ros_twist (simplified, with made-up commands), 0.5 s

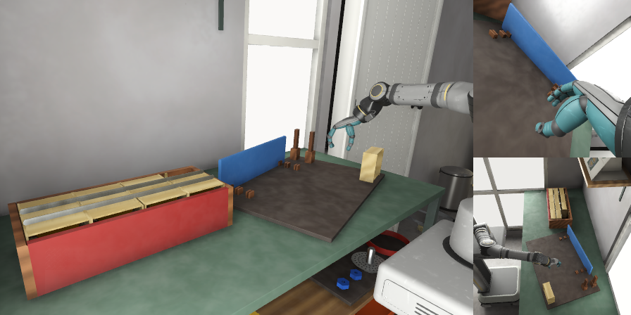R 566 -268 149, 2 0 -100, 96 27 2, 45, tips 13 11 104, 20 68 105, 5 68 106. Base. Camera -33 671 428, 74 -60 -30, -62 -78 2

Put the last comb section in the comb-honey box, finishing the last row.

twist: {linear: {x: -0.001, y: -0.002, z: -0.001}, angular: {x: 0.00, y: 0.00, z: 0.00}}
gripper: {position: 0.044}
thumb: {thumb_x: 0.000, thumb_y: 0.000, thumb_z: 0.000}
index: {index_x: 0.000, index_y: 0.000, index_z: 0.000}
middle: {middle_x: 0.000, middle_y: 0.000, middle_z: 0.000}
cmd_vel: {linear: {x: -0.065, y: -0.251}, angular: {z: -0.005}}
